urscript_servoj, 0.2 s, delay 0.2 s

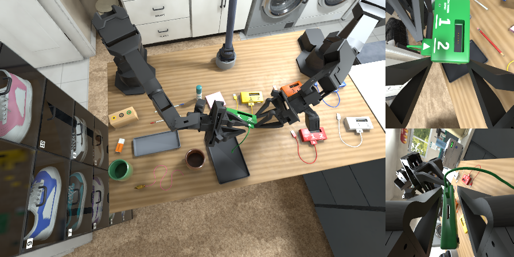R joints 29 23 84 -93 -57 -40, 467 -47 247, 3 98 -21, 44 -20 -88, 24. L joints 42 21 74 33 46 85, 444 10 228, 21 -72 -66, -78 28 -56, 54. Camera 657 -199 748, -37 0 -93, 7 100 -3
servoj([0.5101, 0.4039, 1.4741, -1.6264, -0.9945, -0.6935]) # right
rq_move(164) # right
servoj([0.7413, 0.3663, 1.2892, 0.5784, 0.7962, 1.4902]) # left
rq_move(45) # left

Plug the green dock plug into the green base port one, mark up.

servoj([0.5260, 0.4402, 1.3860, -1.7202, -1.0339, -0.6121]) # right
rq_move(212) # right
rq_move(61) # left
